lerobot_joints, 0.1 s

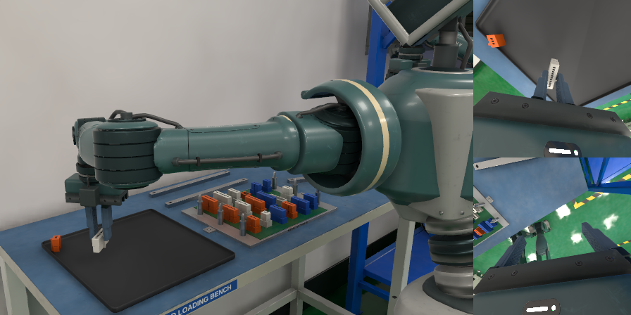R joints 120 74 -92 111 -72 112 -132, 363 -357 272, -1 0 -100, -12 -99 0, 110. L joints 103 82 -111 92 -88 82 -30, 411 501 69, 1 0 -100, -64 -77 0, 17. Torso joints 336. Base. Camera -439 720 483, 81 -52 -29, -54 -84 1
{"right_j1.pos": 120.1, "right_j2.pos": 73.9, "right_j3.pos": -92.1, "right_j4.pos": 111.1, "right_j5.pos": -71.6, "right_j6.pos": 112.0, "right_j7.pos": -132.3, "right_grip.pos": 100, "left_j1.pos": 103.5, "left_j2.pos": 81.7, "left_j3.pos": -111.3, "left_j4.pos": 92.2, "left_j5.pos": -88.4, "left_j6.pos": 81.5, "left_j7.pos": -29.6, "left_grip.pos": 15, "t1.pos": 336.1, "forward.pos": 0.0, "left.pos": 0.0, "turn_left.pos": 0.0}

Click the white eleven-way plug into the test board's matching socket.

{"right_j1.pos": 120.1, "right_j2.pos": 73.9, "right_j3.pos": -92.2, "right_j4.pos": 111.0, "right_j5.pos": -71.7, "right_j6.pos": 112.0, "right_j7.pos": -132.3, "right_grip.pos": 100, "left_j1.pos": 105.7, "left_j2.pos": 80.7, "left_j3.pos": -108.5, "left_j4.pos": 95.8, "left_j5.pos": -87.9, "left_j6.pos": 86.3, "left_j7.pos": -32.1, "left_grip.pos": 0, "t1.pos": 336.1, "forward.pos": 0.0, "left.pos": 0.0, "turn_left.pos": 0.0}
